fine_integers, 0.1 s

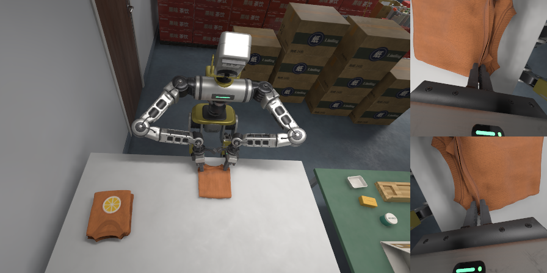R 336 -82 825, 31 19 -93, 95 -1 31, 8. L 328 54 825, 30 -19 -93, -95 1 -31, 4. Base. Camera 938 -182 1892, -62 9 -78, 2 99 10
33579,-8228,82491,21014,21459,5381,801,32842,5426,82541,-20810,21633,-5358,433,0,0,0

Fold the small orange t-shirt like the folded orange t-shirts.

33579,-8229,82790,20992,21477,5394,822,32786,5511,82751,-20815,21638,-5330,112,1,0,0
